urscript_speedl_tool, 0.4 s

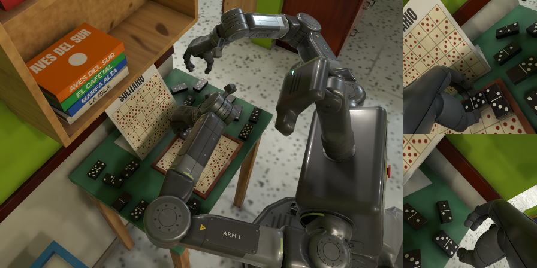R -6 807 815, 0 100 0, -94 0 34, 39, tips 15 20 124, 24 74 125, 7 74 125, -10 40 66, -21 39 60. L -43 847 588, -3 100 2, 85 4 -52, 23, tips 15 -27 124, 24 -65 126, 6 -66 125, -10 -43 56, -22 -42 51. Base. Camera 877, 0 83 56, 100 0 0

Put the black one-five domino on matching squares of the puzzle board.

speedl(in_tool([0.000, 0.000, 0.000, 0.00, 0.00, 0.00]), a=5) # right
rq_move(151) # right
set_thumb([0.000, 0.000, 0.000]) # right
set_index([0.000, 0.000, 0.000]) # right
set_middle([0.000, 0.000, 0.000]) # right
set_ring([0.000, 0.000, 0.000]) # right
set_little([0.000, 0.000, 0.000]) # right
speedl(in_tool([0.002, -0.006, 0.007, 0.00, 0.00, 0.00]), a=5) # left
rq_move(232) # left
set_thumb([0.000, 0.000, 0.000]) # left
set_index([0.000, 0.000, 0.000]) # left
set_middle([0.000, 0.000, 0.000]) # left
set_ring([0.000, 0.000, 0.000]) # left
set_little([0.000, 0.000, 0.000]) # left
set_base([0.000, 0.000, 0.000])
